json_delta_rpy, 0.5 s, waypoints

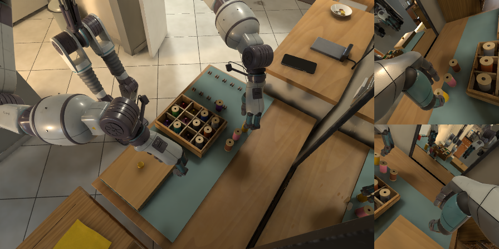R 797 -295 182, -1 0 -100, 98 17 -1, 42, tips 21 27 153, 30 89 154, 6 89 154. L 898 65 101, -1 -1 -100, -70 71 0, 42, tips 22 -27 153, 30 -89 154, 6 -89 155. Camera 1025 -485 899, -32 41 -85, 79 61 -1

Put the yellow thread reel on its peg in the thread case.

{"right": {"position": {"x": 0.0, "y": -0.1, "z": 0.0}, "thumb": {"thumb_x": 0.2, "thumb_y": 0.4, "thumb_z": -0.1}, "index": {"index_x": 0.0, "index_y": 0.1, "index_z": 0.0}, "middle": {"middle_x": 0.0, "middle_y": 0.2, "middle_z": 0.0}}, "left": {"position": {"x": 5.2, "y": 5.9, "z": -5.9}, "rotation": {"roll": 0.3, "pitch": -0.4, "yaw": 0.1}, "thumb": {"thumb_x": 0.2, "thumb_y": -0.1, "thumb_z": 0.0}, "index": {"index_x": 0.1, "index_y": 0.5, "index_z": 0.0}, "middle": {"middle_x": 0.3, "middle_y": 0.7, "middle_z": -0.1}}}
